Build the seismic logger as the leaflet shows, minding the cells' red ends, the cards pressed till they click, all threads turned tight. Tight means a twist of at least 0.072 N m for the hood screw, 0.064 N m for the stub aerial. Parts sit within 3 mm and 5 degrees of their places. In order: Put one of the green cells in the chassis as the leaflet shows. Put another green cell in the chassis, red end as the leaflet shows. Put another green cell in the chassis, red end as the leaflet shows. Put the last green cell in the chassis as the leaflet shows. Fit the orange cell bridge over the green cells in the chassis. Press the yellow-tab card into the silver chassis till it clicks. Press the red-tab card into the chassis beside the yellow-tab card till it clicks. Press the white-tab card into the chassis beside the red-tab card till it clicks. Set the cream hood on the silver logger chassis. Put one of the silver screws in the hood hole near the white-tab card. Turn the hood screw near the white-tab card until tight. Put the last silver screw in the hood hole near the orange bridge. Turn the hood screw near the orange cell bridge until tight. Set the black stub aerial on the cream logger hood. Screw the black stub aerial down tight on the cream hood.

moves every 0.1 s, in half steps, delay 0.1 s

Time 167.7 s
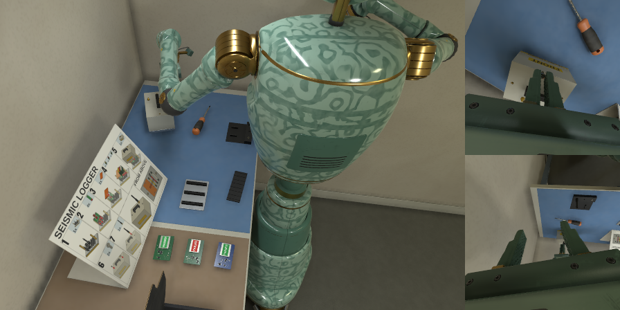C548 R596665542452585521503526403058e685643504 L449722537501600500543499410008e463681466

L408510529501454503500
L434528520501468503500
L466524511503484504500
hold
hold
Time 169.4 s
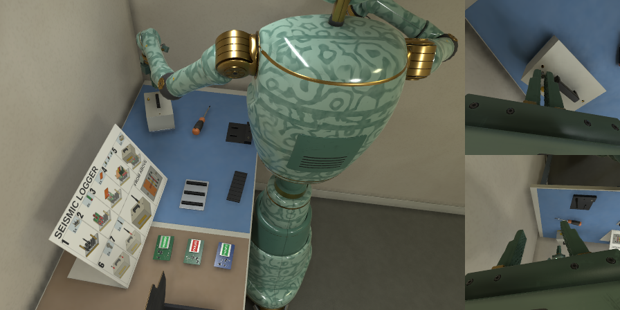C548 R596665542452585521503526403058e685643504 L431729543499600498569499427008e461674479

L498514499
hold
hold
hold
hold
hold
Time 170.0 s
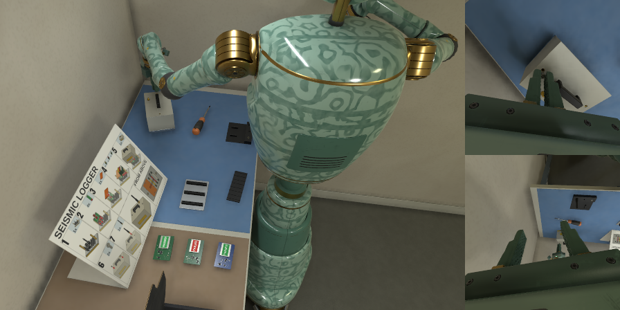C548 R596665542452585521503526403058e685643504 L431732543499600498569499427008e462675479

hold
L501498498
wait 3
L498502499
L498504499
L501506498
L501506498
L501506498
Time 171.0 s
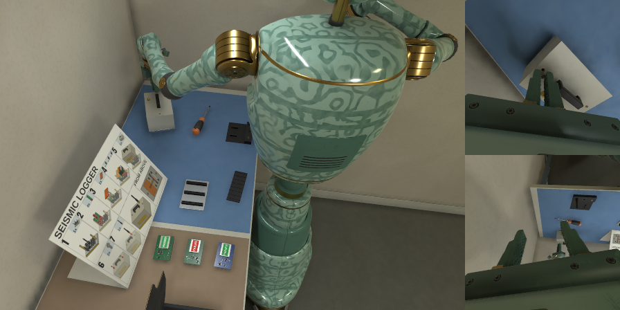C548 R596665542452585521503526403058e685643504 L431733543499600498569499427008e462675479

L500508500
L500508500
L500508500
L501510498
L500500500
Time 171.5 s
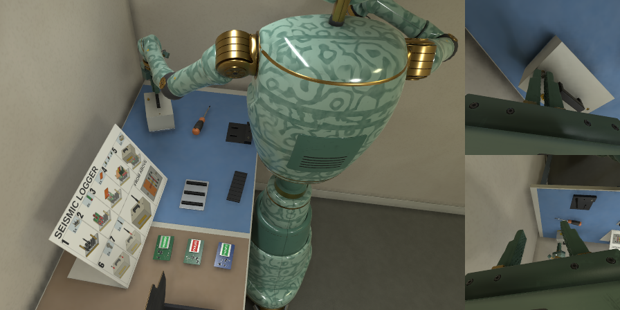C548 R596665542452585521503526403058e685643504 L431735543499600498568500427008e462675479

hold
L500500500
hold
hold
hold
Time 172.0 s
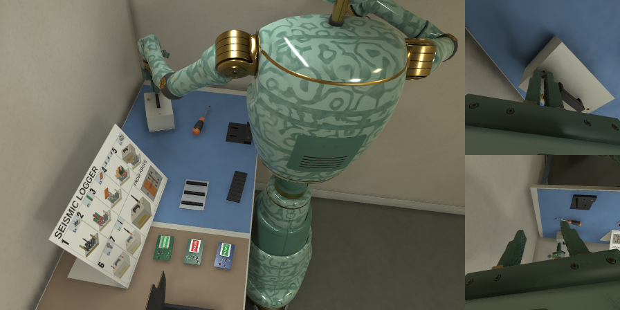C548 R596665542452585521503526403058e685643504 L431735543499600498569500427008e462675479

hold
L501502498
L501504498500520500500
L501504498500558500500
L500504500498584499500
L498502499498590499500
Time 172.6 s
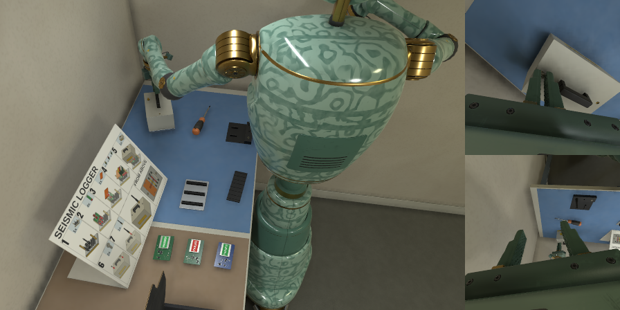C548 R596665542452585521503526403058e685643504 L431735543499600499545499411008e462675478

L500500500500590500500
L500500500500592500500
L501502498498570499500
L500502500500534500500
L500502500
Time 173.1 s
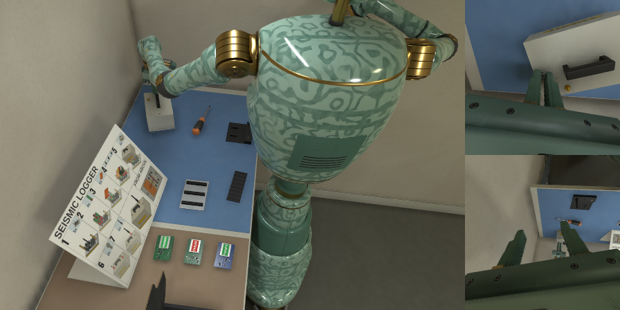C548 R596665542452585521503526403058e685643504 L431736543499600498473498404008e459673478

hold
hold
hold
L501502498500542500500
L501502498497586501500
L501502498497600501500
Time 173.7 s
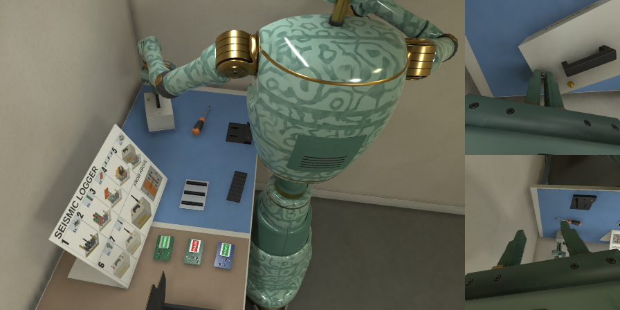C548 R596665542452585521503526403058e685643504 L431736543499600499451498413008e459673478

L501502498498602499500
L501502498498602499500
L501502498498602499500
L501502498498602499500
L501502498500602500500
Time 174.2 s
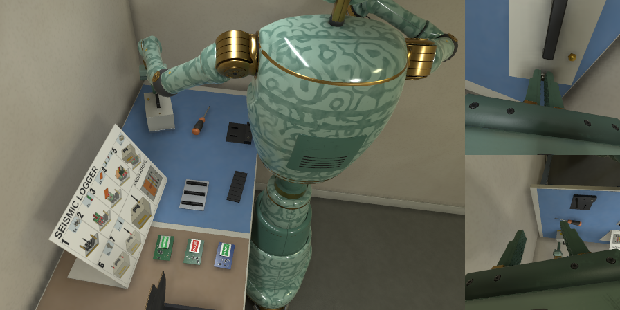C548 R596665542452585521503526403058e685643504 L431736543499600498400499490008e457671477

L501502498500602500500
L501502498497602501500
L501502498497602501500
L501502498498602499500
L501502498500602500500
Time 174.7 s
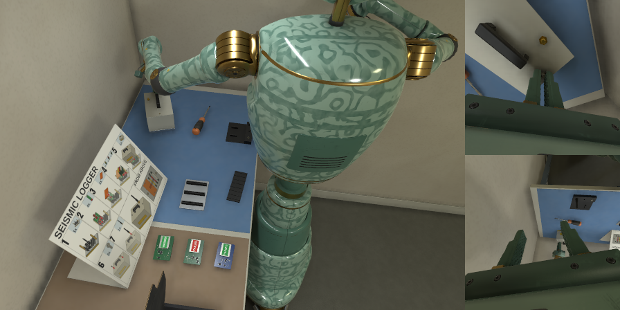C548 R596665542452585521503526403058e685643504 L431736543499600498436501577008e455669477

L499502497500602500500
L499502497498602499500
L499502497497602501500
L499502497499602502500
L499502497498600499500
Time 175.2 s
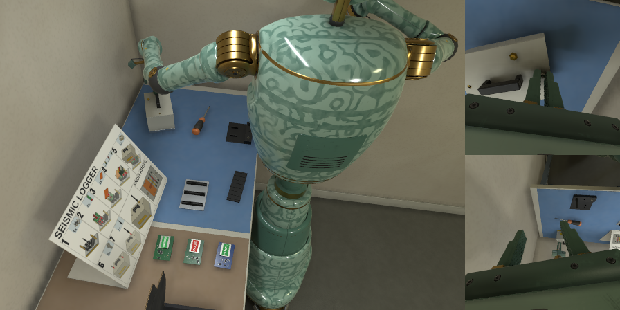C548 R596665542452585521503526403058e685643504 L431736543499600498527502596008e454668477

L499502497498602499500
L501502498500602500500
L499502497499602502500
L499502497497594501510
L499502497498558499509
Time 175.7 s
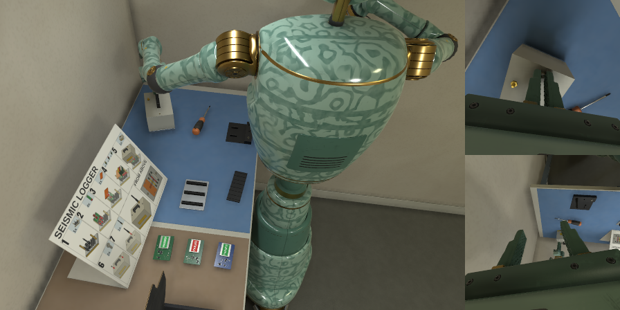C548 R596665542452585521503526403058e685643504 L431736543499600499594502533008e453667476

L501502498500520500500
hold
L500498500500492500500
L500498500500454500500
L500498500500412500500
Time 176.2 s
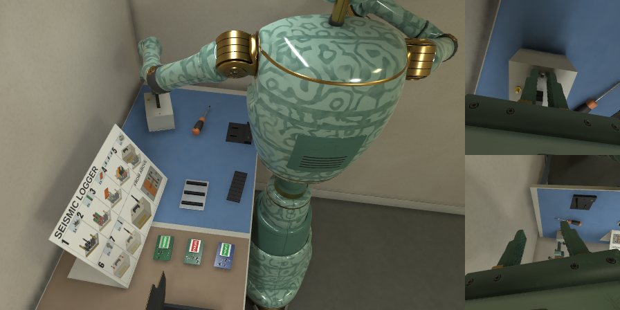C548 R596665542452585521503526403058e685643504 L431736543499600498597501523017e453666476

L500500500500392500500
L500500500502390501500
L500498500502390501500
L501498498500390500500
L501500498500390500500
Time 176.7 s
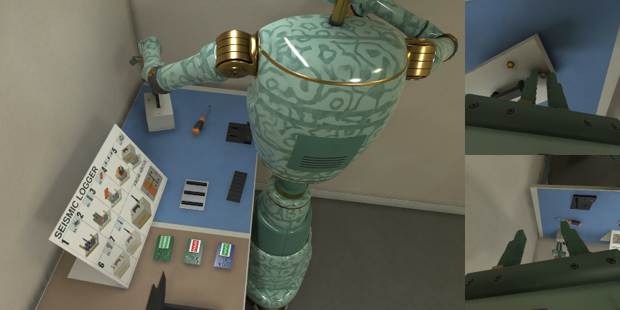C548 R596665542452585521503526403058e685643504 L431736543499600498533502594017e454667476

L500500500502390501500
L500500500502390501500
L501498498502388501500
L501498498500390500500
L498500499501390498500e510510503
